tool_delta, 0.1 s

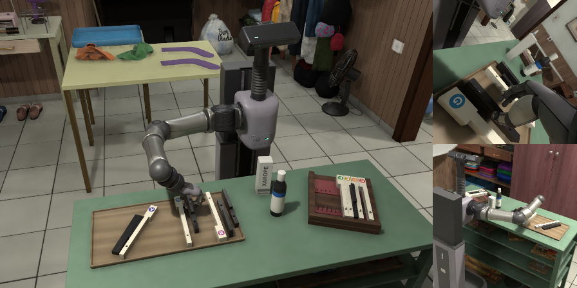R -72 894 965, 0 100 0, 97 0 25, 19, tips 12 23 105, 20 55 105, 5 55 106, -9 34 56. Base. Camera 945, 1 55 83, 100 -2 0

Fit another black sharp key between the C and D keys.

R500500510500500500499t500500500i500500500m500500500r500500500
